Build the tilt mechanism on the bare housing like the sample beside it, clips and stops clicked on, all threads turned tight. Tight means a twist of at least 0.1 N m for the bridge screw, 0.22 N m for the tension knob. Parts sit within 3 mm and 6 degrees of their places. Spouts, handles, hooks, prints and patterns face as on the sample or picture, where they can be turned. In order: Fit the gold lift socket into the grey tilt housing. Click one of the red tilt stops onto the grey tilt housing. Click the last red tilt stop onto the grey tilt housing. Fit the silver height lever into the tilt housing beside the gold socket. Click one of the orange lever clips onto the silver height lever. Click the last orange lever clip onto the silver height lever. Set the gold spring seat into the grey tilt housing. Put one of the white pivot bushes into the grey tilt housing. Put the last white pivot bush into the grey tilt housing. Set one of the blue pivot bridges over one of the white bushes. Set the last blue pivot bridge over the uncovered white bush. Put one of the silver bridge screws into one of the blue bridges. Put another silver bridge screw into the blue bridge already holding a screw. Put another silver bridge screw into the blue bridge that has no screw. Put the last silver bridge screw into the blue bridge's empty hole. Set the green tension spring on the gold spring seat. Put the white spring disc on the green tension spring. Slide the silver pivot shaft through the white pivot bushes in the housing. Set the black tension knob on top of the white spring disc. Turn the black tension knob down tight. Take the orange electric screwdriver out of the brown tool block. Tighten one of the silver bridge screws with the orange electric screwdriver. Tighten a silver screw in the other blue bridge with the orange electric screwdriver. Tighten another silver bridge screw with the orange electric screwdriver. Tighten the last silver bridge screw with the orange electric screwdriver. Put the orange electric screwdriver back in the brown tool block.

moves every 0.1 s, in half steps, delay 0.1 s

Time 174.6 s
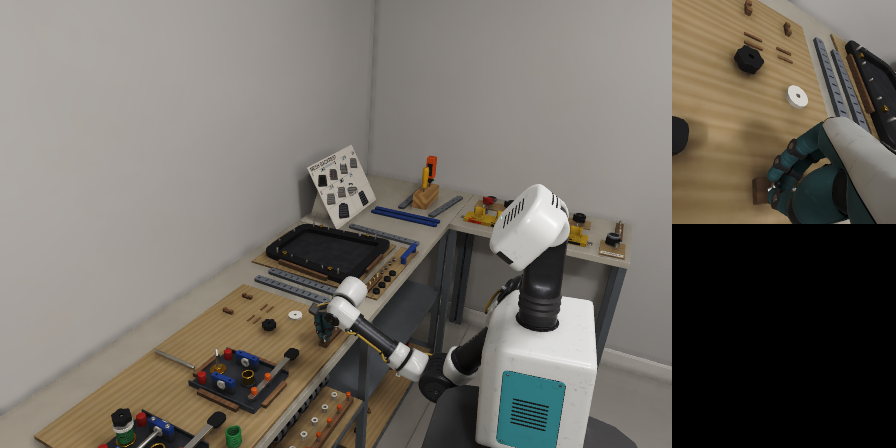C525 R495732559500600500447500585001t515538624i524556626m507552625r490541561l479540555e569718499

R484462487500492500500t502506498i499495498r500501499
R466460475500484500500
R441462458500480500500
R423468446500478500500
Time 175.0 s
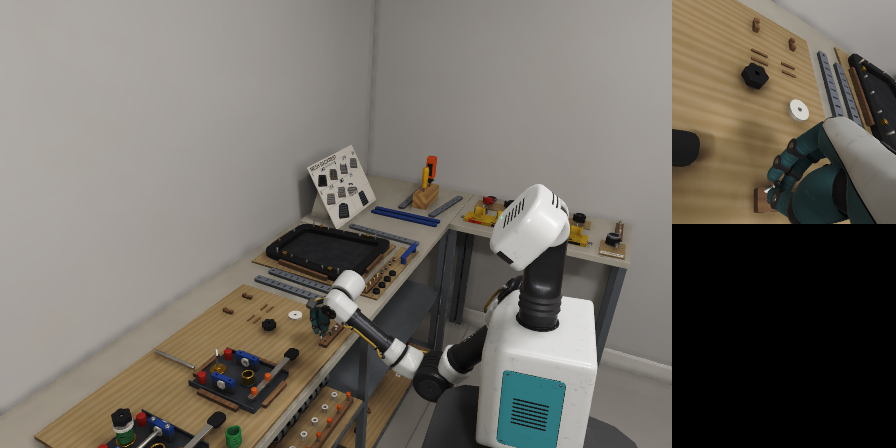C525 R491725556500600500442500581001t516538624i524556626m507552625r490542560l479540554e565716498

R412474438500476500500t501506499
R409476436502472500500m500499500
R410480438502472500500
R410480438500472502500r500500501
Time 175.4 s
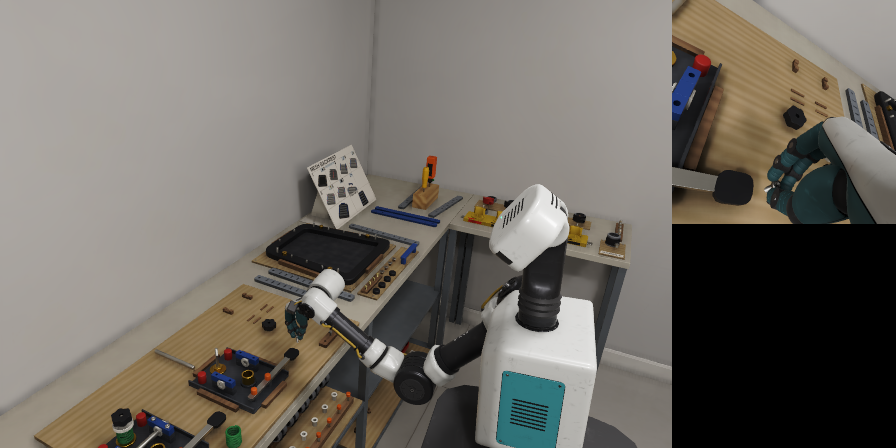C525 R474721545501600500429500570002t516537625i524556626m507552625r490542560l479540554e552710491

R410482438500474502500
R412482438500476502500
R419486444500478500500
R434492453500478500500
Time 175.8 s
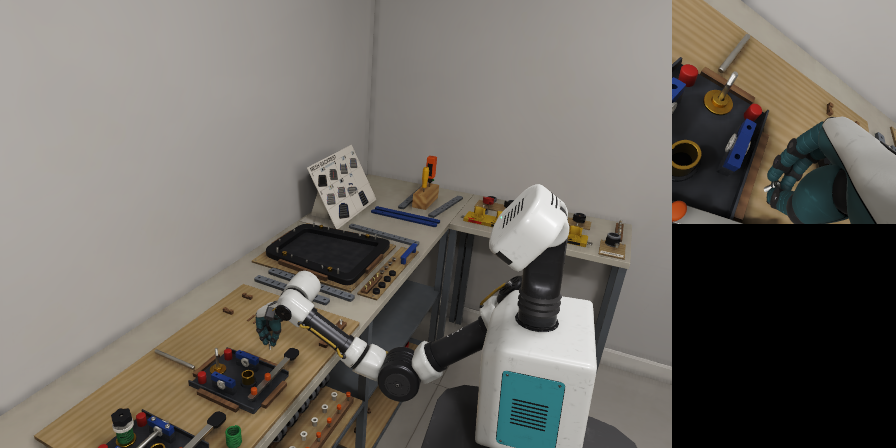C525 R458719534500600500419500559002t516538625i524556626m507552626r490541561l479540554e541702484

R455498467500482502500
R475502481500488502500
R491502492500494502500
hold
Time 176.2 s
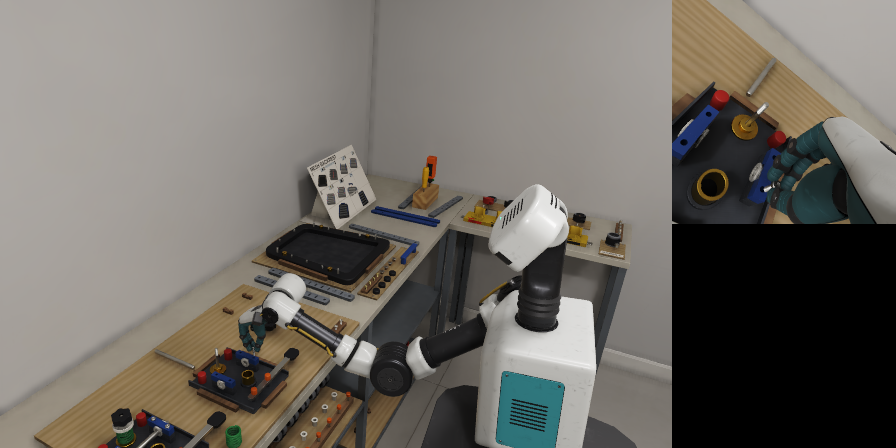C525 R448719528500600500412501548002t516538625i524556626m507552626r490542561l479540554e536697482

hold
hold
R501500496506500501500
R501504496510500500500
R501508494510498500500
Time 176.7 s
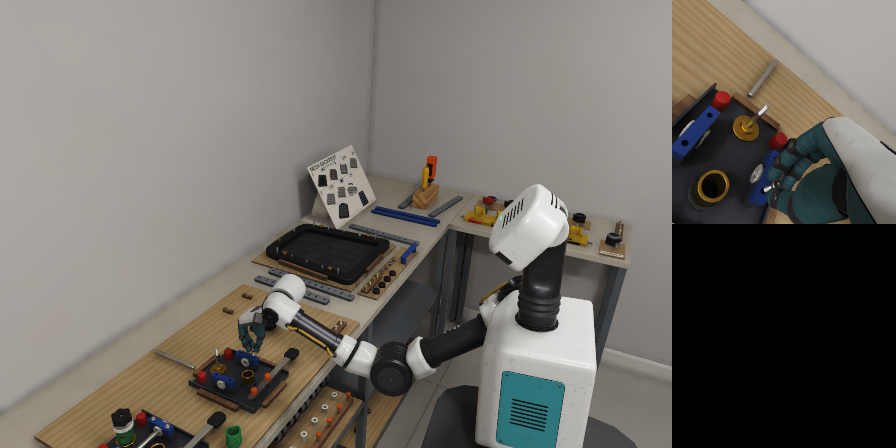C525 R448719528500600501412499547002t516538625i524556626m507552626r490542561l479540554e536697482

R501506496510498500500
R502506498
R502504498
R502502498
